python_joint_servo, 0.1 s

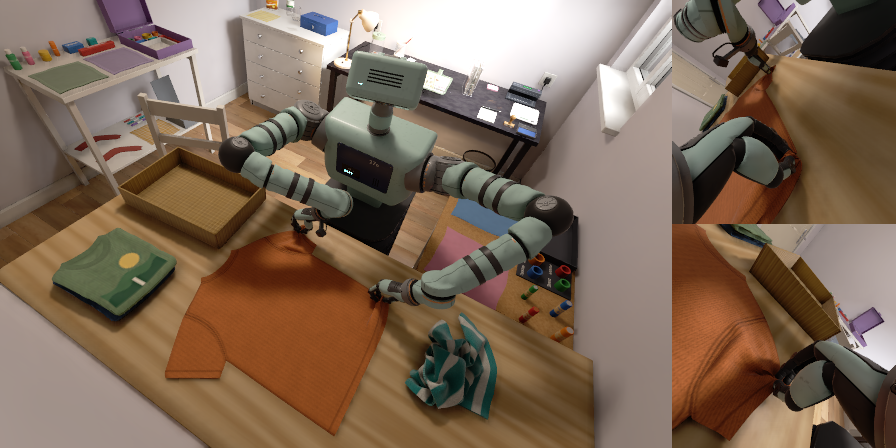R joints 105 30 -89 122 -129 137 -29, 320 -81 11, 0 0 -100, 0 -100 0, 1, tips 14 38 99, 17 50 103, 4 54 102. L joints -57 132 48 113 163 -46 -69, 396 240 12, 0 0 -100, -1 100 0, 4, tips 15 -37 98, 17 -50 102, 4 -57 103. Torso joints 205. Base. Camera 873 245 794, -62 -24 -75, -49 86 12
right.servo_j([1.830, 0.531, -1.556, 2.134, -2.244, 2.388, -0.503])
right.gripper.move(0.001)
right.move_thumb(0.014, 0.038, 0.099)
right.move_index(0.017, 0.050, 0.103)
right.move_middle(0.004, 0.054, 0.102)
left.servo_j([-0.994, 2.309, 0.846, 1.966, 2.851, -0.804, -1.209])
left.gripper.move(0.004)
left.move_thumb(0.015, -0.037, 0.098)
left.move_index(0.017, -0.050, 0.102)
left.move_middle(0.004, -0.057, 0.103)
torso.move(0.205)
base.move(0.000, 0.000, 0.000)

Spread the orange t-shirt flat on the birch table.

right.servo_j([1.829, 0.532, -1.556, 2.135, -2.245, 2.387, -0.502])
right.gripper.move(0.000)
right.move_thumb(0.014, 0.037, 0.101)
right.move_index(0.017, 0.048, 0.103)
right.move_middle(0.004, 0.052, 0.103)
left.servo_j([-0.992, 2.311, 0.846, 1.971, 2.849, -0.798, -1.206])
left.gripper.move(0.000)
left.move_thumb(0.016, -0.050, 0.093)
left.move_index(0.017, -0.039, 0.098)
left.move_middle(0.004, -0.048, 0.102)
